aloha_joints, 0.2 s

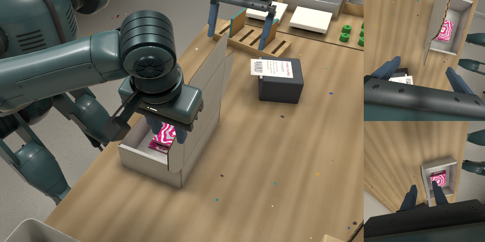R joints 111 26 -92 56 -63 101 -60, 562 -159 240, -5 26 -96, -100 -9 3, 36. L joints 107 31 -81 68 109 -102 -43, 543 162 240, 0 -25 -97, -100 -8 2, 110. Torso joints 294. Base. Camera 777 -486 660, -35 61 -71, 87 50 0
[1.860, 0.549, -1.419, 1.182, 1.895, -1.773, -0.758, 1.00, 1.941, 0.451, -1.613, 0.979, -1.102, 1.756, -1.041, 0.33, 0.294, 0.000, 0.000, 0.000]

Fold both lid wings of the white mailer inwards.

[1.842, 0.549, -1.420, 1.195, 1.887, -1.756, -0.752, 0.63, 1.926, 0.455, -1.616, 0.993, -1.108, 1.735, -1.030, 0.22, 0.294, 0.000, 0.000, 0.000]
